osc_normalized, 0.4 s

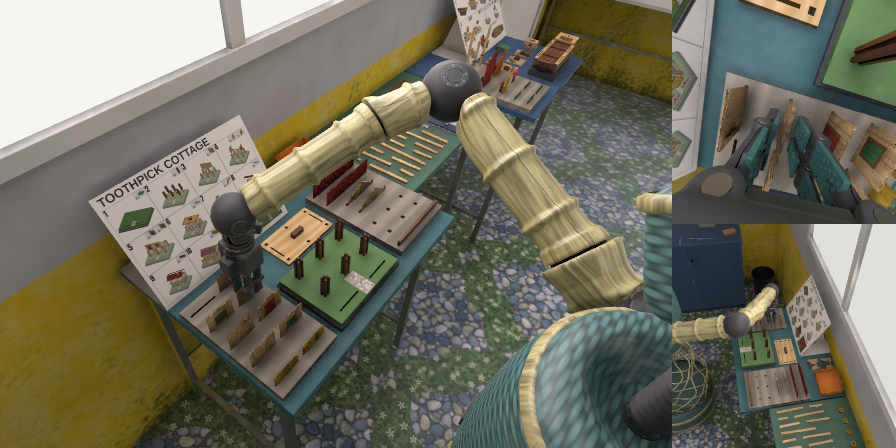R 723 58 63, 0 0 -100, -100 -9 0, 22. Camera 193 370 890, 45 -52 -72, -74 -68 3

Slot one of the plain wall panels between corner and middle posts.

[0.001, -0.001, -0.002, 0.000, 0.000, 0.000, 0.99]
